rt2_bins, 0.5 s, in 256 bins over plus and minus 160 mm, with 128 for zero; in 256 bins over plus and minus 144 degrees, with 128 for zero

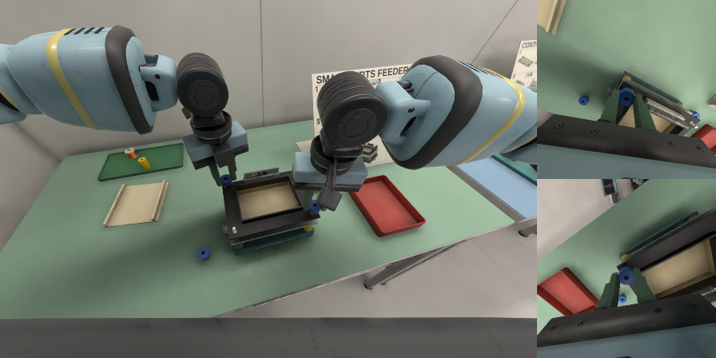R 397 -97 1013, 0 1 -100, 5 100 1, 25. L 470 100 1013, 1 1 -100, 50 -87 0, 25. Base. Head 0 49. Camera 179 0 1338, 66 0 -75, 0 -100 0

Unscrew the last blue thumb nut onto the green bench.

0 128 128 128 127 128 177 163 127 128 128 127 128 177 163 128 128 128 128 128
